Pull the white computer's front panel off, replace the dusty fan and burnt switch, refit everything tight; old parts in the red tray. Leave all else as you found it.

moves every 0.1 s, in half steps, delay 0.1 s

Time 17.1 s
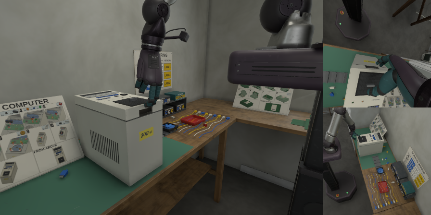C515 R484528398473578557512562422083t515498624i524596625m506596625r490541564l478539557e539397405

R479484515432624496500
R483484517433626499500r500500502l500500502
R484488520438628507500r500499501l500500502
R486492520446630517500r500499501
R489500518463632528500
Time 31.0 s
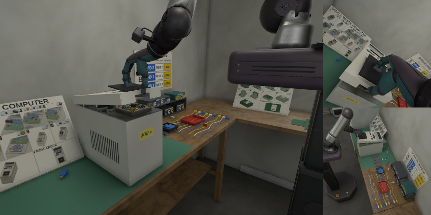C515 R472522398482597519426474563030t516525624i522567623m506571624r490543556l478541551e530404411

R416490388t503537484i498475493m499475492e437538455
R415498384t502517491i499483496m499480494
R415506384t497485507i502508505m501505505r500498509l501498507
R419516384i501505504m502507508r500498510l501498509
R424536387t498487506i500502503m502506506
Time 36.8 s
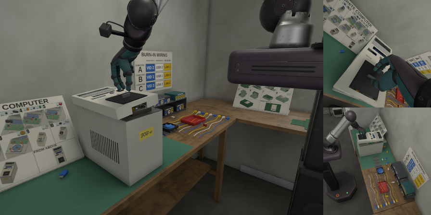C515 R466526403507599509427499568025t515527624i524567625m506567625r490540566l479539559e530409421

R508534503
R506524503
hold
hold
R504500499
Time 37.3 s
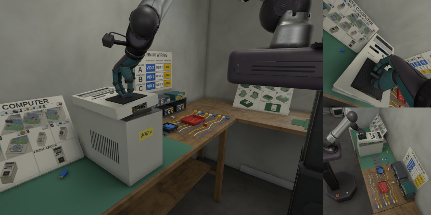C515 R467530403507599510427498568025t515527624i524567625m506567625r490540566l479539559e527412421

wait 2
Rt500505500i500495500m500495500
R502500500500502500500
R502500500500500500500t500505500i500495500m500495500
Rt500505500i500495500m500495500
Rt500505500i500495500m500495500
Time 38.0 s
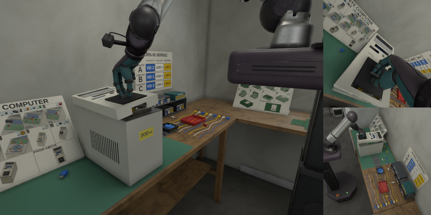C515 R467531403507599510427499568015t515531625i524561625m506561625r490540566l479539559e527412421

Rt500505500i500495500m500495500
Rt500506500i500499500m500500499
R504500501t500506500
Rt500507499
Rt500508499
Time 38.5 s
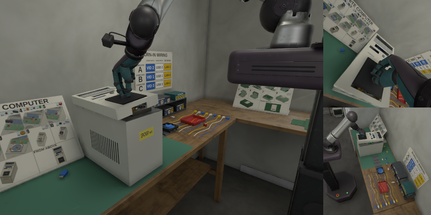C515 R467530403507599510427499568007t515537625i524559626m506560625r490540566l479539559e527412421

R504498501t501509497i499494498m500496499r500500499
R502494500t502514494i498490497m500493497r500500497l500500497
R502488500t503520491i498487496m500490496
R502482498i498489496r500500497
R502476498i498489496r500500497l501501498
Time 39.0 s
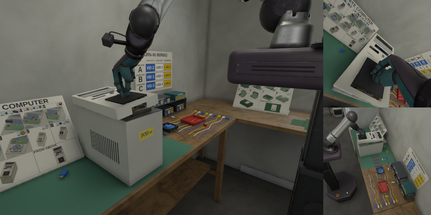C515 R467529403507599510427499568001t515541624i524557626m507557624r490540563l479539557e528411421

R503472496l501501498
R500468498r500500497l501501498
R500466498r500500497l500500498
R500474498
Rr500501498l500500498
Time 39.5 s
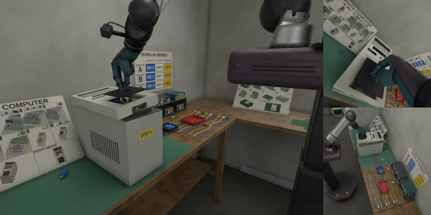C515 R466524403507599510427498568001t515541624i524556626m507557624r490540559l479540553e531408420

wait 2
Rr499501499l500501499
hold
R506496503500500502500
R514492513497500506500r500501499l500501499
R525486529492500511500
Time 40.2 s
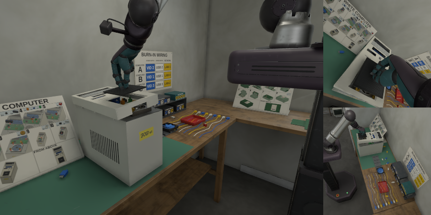C515 R466523403506599509427498568001t515541624i524556626m507557624r490542557l478542551e532407420

R547482555487500514500
R569480579485500518500e600456530
R588484601488500512500e613456526
R600490611e612460520
R605496618
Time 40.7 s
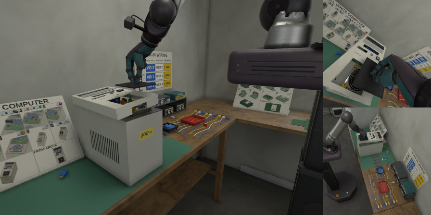C515 R478520418497600502427497568001t515541624i524556625m507557624r490542556l478542551e550399424

R607498618
R609502620
R607508618e592488518
R604526614e585512549
R595550606
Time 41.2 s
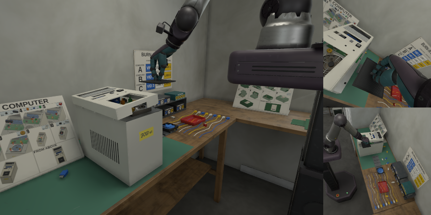C515 R498521441497600501427497568001t515541624i524556625m507557624r490542556l478542551e569395427

R579582585
R558610563
R534630536
R519642518e502658642
R510646504e492668627
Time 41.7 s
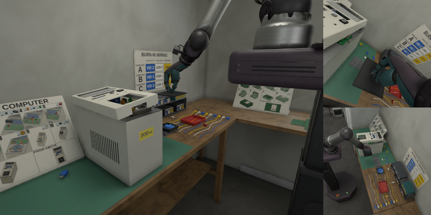C515 R509542454497600501427498568001t515541624i524556625m507557624r490542556l478542551e575415452

R504646499
R503646496
R503646496e482666566
R503648496e485668550
R505648497i498490496m498491496r500501500
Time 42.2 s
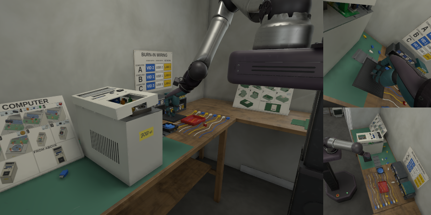C515 R510571454497600501427497568001t515541624i524556625m507557624r490542556l478542551e572448470

R505644497
R503638496
R503620496e495620505
R503598496
R502570498
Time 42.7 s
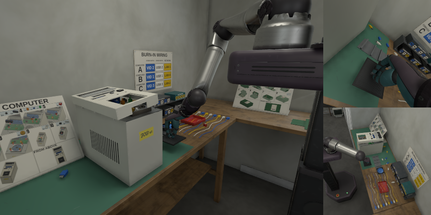C515 R510597454498600501427497568001t515541624i524556625m505557624r490543556l478542551e570474473

R502546498
R500526498
hold
hold
hold
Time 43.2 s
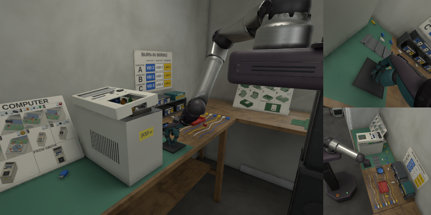C515 R510603454497600501427497568001t515541624i524556625m505557624r490543556l478542551e570480472

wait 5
Rt502510496i499495498m500496498
Rt500499500i500499500m500499500
Rt500498500i500502500m500502500
R500496498t500496500i500504500m500504500
R500478498t500489500i500511500m500512500r500499502l500499501
R500454498t500476500i500521500m500523501r500500504l501498505
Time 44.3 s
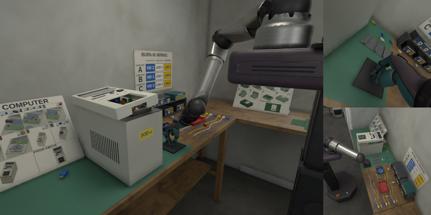C515 R510603454497600501427497568008t514537624i524559625m505560624r490543556l478542551e570480472

R496420497t500467500i500530500m501532501r500499504l500498503
R494392497t500463500i500534500m501536501r500497504l501498506e508402501
R487366496t501470498i500528498m501526499r500497504
R483348495m500514499l501499504
R479338492r500500502
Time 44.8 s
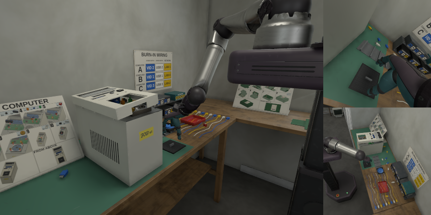C515 R509585454497600501427497568096t515491624i524603625m506604626r490540563l479539558e570460472

R477332492m500501500r500500502e498326453
R475332490l500500501
R475330490r500500502
R471332489r500501501
R466334484e500322370
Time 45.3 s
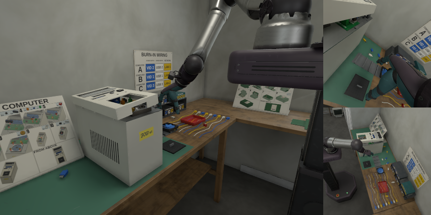C515 R504552453497600502427497568096t515487623i524602625m506606625r490540566l479539560e569425459

R450344473500500498500e483340355
R428360459501500496500e464366348
R399390440503500494500e434408367
R377422426503500494500e416450400
R363454415503500492500e400492442
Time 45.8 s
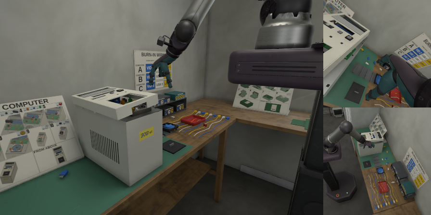C515 R491525446500600503427498568096t515487623i524602625m506606625r490540566l479539560e561400433

R357478410504502490500e391522471
R356494406504502489500e383544486
R358500406504502489500e380556487
R367506410504500490500
R382514419503500492500
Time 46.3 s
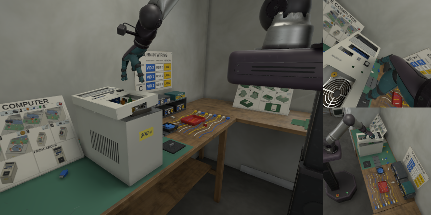C515 R462521429506600505428501569096t515487623i524602625m506606625r490540566l479539560e539408428

R417532443503500494500
R453544467
R482538487
hold
hold
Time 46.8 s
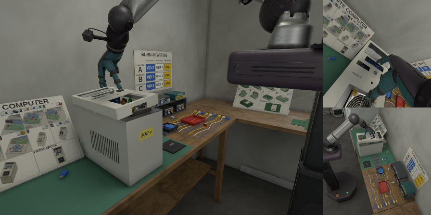C515 R449527420510599507428502569096t515487623i524603625m506606625r490540566l479539560e526416427

hold
R502500500i500503499
hold
hold
hold
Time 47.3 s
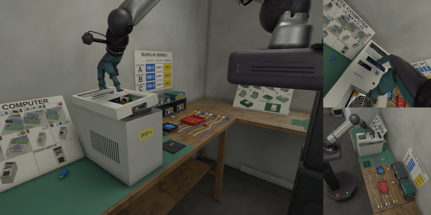C515 R448528420509599507427502569096t515487623i524605625m506606625r490540566l479539560e526416426

R504498501
R506498501
hold
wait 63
R504510501502500500500
R504522501
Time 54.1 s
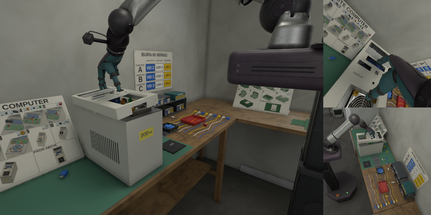C515 R449528420509599507427502569096t515487623i524605625m506606625r490540566l479539560e526416427

R504530501504500501500
R504530501
R506526503
R506524503
R506516501
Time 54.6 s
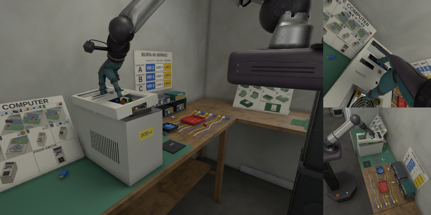C515 R449534420509599509427501569096t515487623i524605625m506606625r490540566l479539560e523420426

hold
hold
hold
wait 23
Rt500511502i500495501m500495500
R504498501500502502500i500495501
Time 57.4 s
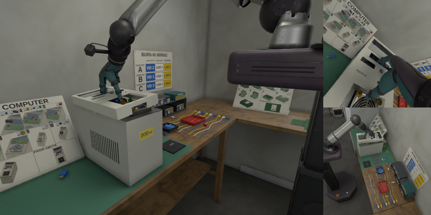C515 R449535420509599509427501569096t516489623i524603625m506605625r490540566l479539560e523420426

Ri500496500m500495500
R504500501500500500500t500502501i500503499m500495500
Rm500495500
R502500500500500500500m500495500
Rt500508502i500501500m500498500
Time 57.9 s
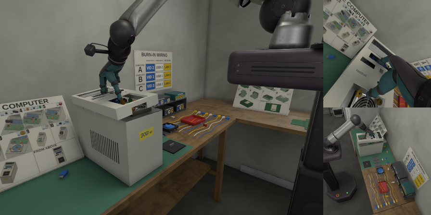C515 R449535420509599509428500569094t515491624i524601626m506598625r490540566l479539560e523420426

Rt500520503i500494502m500493501r500500498l500501498
Rt500531502i499488503m500487500r500500497l501500497
Rt501534502i499487503m500485500l501500497
Rt501532501m500484499r500500497l501501497
Rr500500497l501500497
Rl500500498
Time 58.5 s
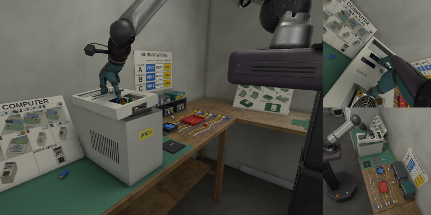C515 R449535420509599509428500569090t515495625i523600626m506598625r490540562l479540556e523420426

Rr500500497l500500498
R502498502
R502494502r500501497l500501498
R502490502
R502484502
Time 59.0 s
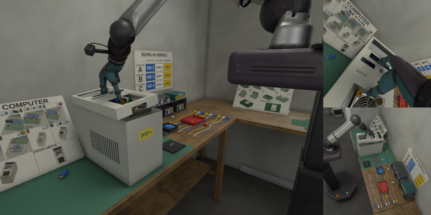C515 R449535420509599509428500569090t515495625i523600626m506598625r490541558l479540552e523420426

R502482500500500500500r499501499l500501499
R502480500
R502478498
R500480498r500501499l500501499
R500482498
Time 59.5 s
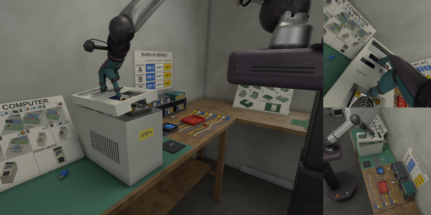C515 R449532420509599508428501569089t515495625i523600626m506599625r490542557l478542551e524418426

R502484500
R502488500
hold
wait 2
R504494501500498502500t501538500i499485503m500480499r500501500
R504490501497498506500t501540499i499484503m500479499
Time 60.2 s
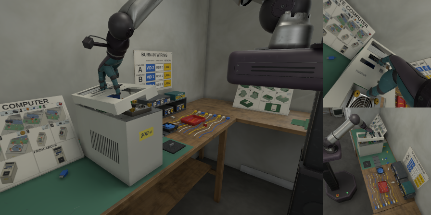C515 R449530420509599509428501569089t515495625i523600626m506599625r490542556l478542551e525417426

R506486501494496509500
R506484501492496511500
R506482501492496513500m500478499
R506482501492496513500
R506482501492496513500
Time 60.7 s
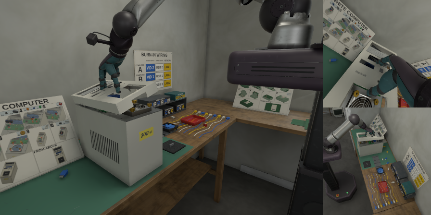C515 R449528420503600505426499567088t515497625i523599626m506600626r490543556l478542551e529415427

R506482501492496511500
R506484503492496511500
R506482503492498513500
R506482503492498513500
R506486503492498513500t502530489i500483497m500479495
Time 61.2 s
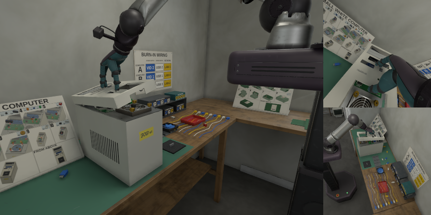C515 R449525420495600499425496566041t516527625i523585629m506580625r490543556l478542551e533412429

R504490501492496509500t502523488i500476493m500480495
Rt499496501i501518496m500497501r500497510l501497509
R504496501497498504500t498485507i501518499m500501504
Rt498484508i501506500m500502504
Rt499496503i500501499
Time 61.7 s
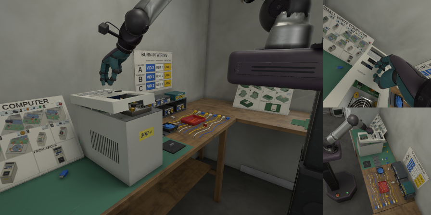C515 R449524420490599495424495565028t515536623i523588626m506568625r490540565l479539559e536411430

Rt500503500i500497499m500495500
Rt500505500i500495500m500495500
Rt500505500i500495500m500495500
Ri500495500m500495500
Rt500503500i500495500m500495500
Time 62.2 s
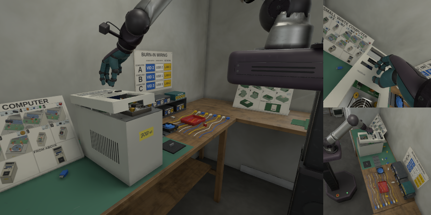C515 R449524420489599495424495565017t515538625i524579626m506561625r490540566l479539560e536411430

Rt500504500i500495500m500495500
Rt500504500i500495500m500495500
Ri500495500m500495500
Ri500495500m500495500
Ri500495500
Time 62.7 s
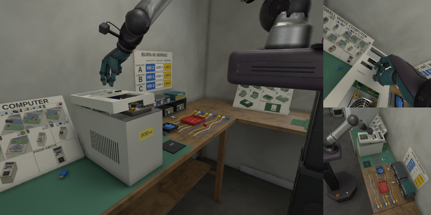C515 R449524420489599495424495565005t515543625i524571625m506553626r490540566l479539560e536411430

Rt500497500i500490500m500502500
R502500500500500498500t500480500i500502500m500519500
R500500502501500496500t500469500i500516500m501531500
R499502504501502494500t500461499i500530500m500534500
R497502506501502494500t500461498i500534499m500538499
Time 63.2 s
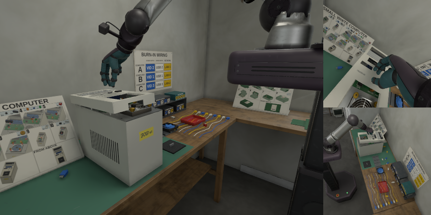C515 R449524421491599495424496565040t515520625i524576626m507575626r490540566l479539560e535411430

R497504506501502494500
R497504506501502494500i500512498
R497504506501502494500
R499504506499502494500
R497502508499502492500
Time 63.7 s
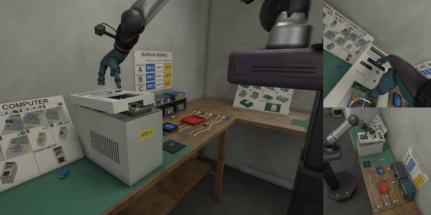C515 R448525422495600496425499566096t515488623i524605624m507606625r490540566l479539560e533413430

R497502508
R497502506501502492500
R497504506501502494500
R497504506501502492500
R499504506501502494500
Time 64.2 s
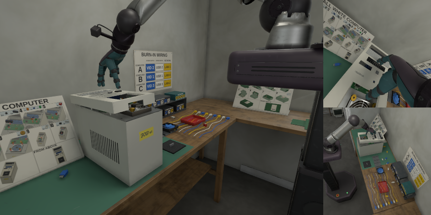C515 R447526423500600496426502567096t515488623i524605624m507606625r490540566l479539560e532414430

R497502506501502494500
R497504506501502494500
R497504506501502492500
R497504506501502492500
R499506506
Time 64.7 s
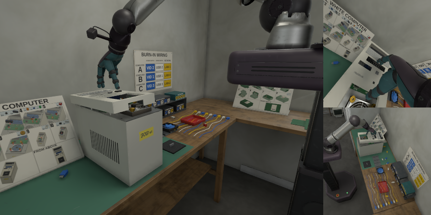C515 R446527424505600497427505568096t515488623i524605624m507606625r490540566l479539560e530416431

R501510504
R502510502500502498500
hold
hold
R504500501500498500500
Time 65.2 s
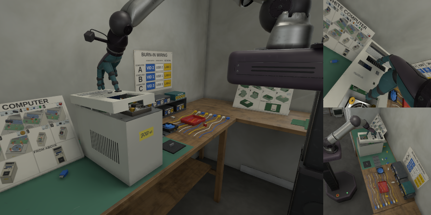C515 R445529425507600497428507569096t515488623i524605624m507606625r490540566l479539560e528418431

hold
hold
hold
R504508501500502502500
R504518501499502504500
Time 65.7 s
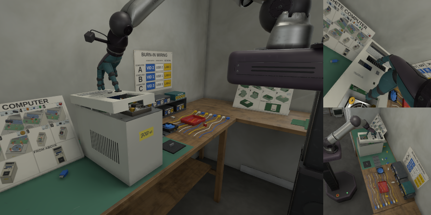C515 R445529425507600497427507568096t515488623i524605624m507606625r490540566l479539560e528418431

R504524499
R504524499
R504522499
R504520499
R504520501502500500500
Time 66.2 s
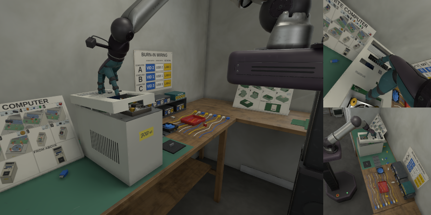C515 R446534424506600497428506569096t515488623i524605624m507606625r490540566l479539560e526420431

R504518501
hold
hold
hold
hold
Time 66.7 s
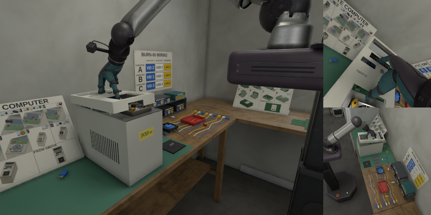C515 R446536424506600498428506569096t515487623i524605624m507606625r490540566l479539560e525421431

hold
R502500502
R499500504
R497500506
R497498506
R497498508
R497500508t500502501
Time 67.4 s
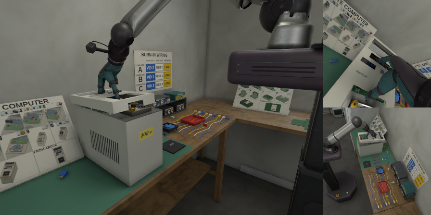C515 R445537425506600498428506569096t515486622i524605624m506604626r490540566l479539560e525422431

R494500509t500503501
Rm500504500
R504500501t500506502m500505499
Rt500508503m500507499
Rt500509503
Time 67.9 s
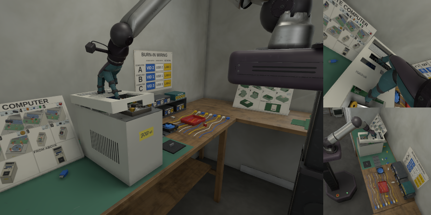C515 R445537425506600498428505569096t515484622i524605624m506604626r490540566l479539560e525422431

Rt499508503m501506499
hold
Rt499507502
Rm501504498
R502496502
R504494503502502502500t500508503
R506492501
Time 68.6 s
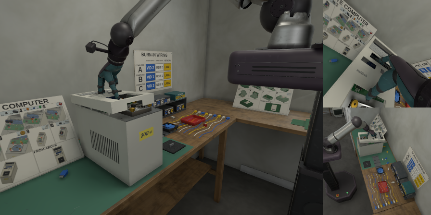C515 R445536425506600498428506569096t515488623i524605624m506608624r490540566l479539560e525422431

R506490501
Rm500501500
R504492501m500498501
Rt499504501m500497501
Rt499503501
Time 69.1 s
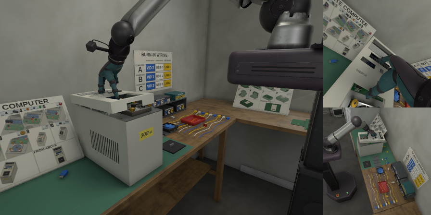C515 R446535425505600498428505569096t515491624i524605624m507608625r490540566l479539560e525421431

hold
Rt499502501
Rt499501500
hold
Rt500503501i500495501m500494501
Rt500502501
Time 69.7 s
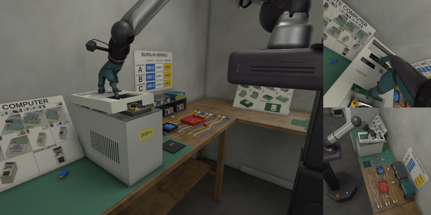C515 R446535425505600498428505570096t515490624i524605624m507607625r490540566l479539560e525421431

Ri500494500m500494500
Ri500495500m500496500
Ri500495500m500496500
Rt500501500i500500501m500495500
hold
